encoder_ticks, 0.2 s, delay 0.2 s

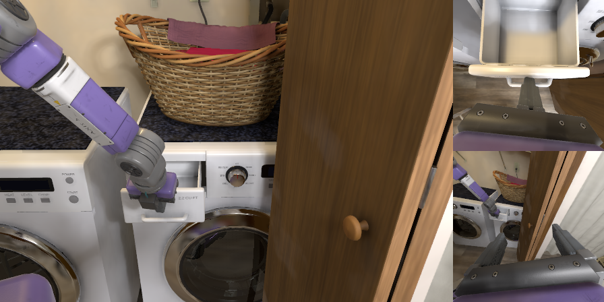R joints 9 21 -3 143 95 54 -11, 376 -32 1184, 39 88 -27, 89 -28 35, 94. L joints 80 69 32 85 47 -34 103, 330 617 795, 21 43 -88, 87 -50 -4, 0. Torso joints 374. Camera 192 -63 1311, 36 80 -48, 92 -40 1
2153,2290,2015,3673,3127,2666,1918,94,2957,2838,2417,3020,2581,1662,3216,0,374

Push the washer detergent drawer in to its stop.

2153,2290,2015,3673,3127,2666,1918,94,2911,2898,2387,2799,2634,1762,3127,0,374
